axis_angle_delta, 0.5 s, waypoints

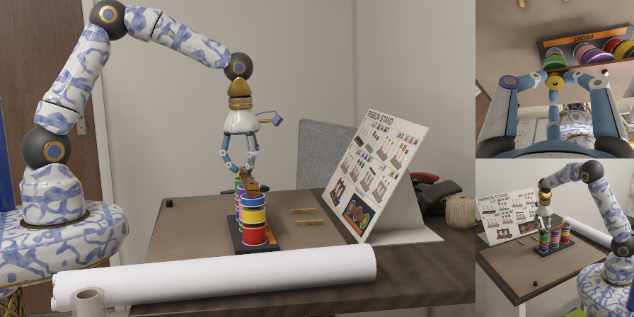R 526 -55 161, 1 -1 -100, -81 -59 0, 30, tips 0 -22 146, 18 14 146, -21 10 146. Base. Camera 68 -1286 449, 33 92 -20, 94 -35 -5

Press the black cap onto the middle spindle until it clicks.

position: 0.0 0.1 0.8; gripper: 4.0; thumb: 0.0 -0.5 0.0; index: 0.6 0.0 0.1; middle: -0.3 0.4 0.0
base: 0.0 0.0 0.0
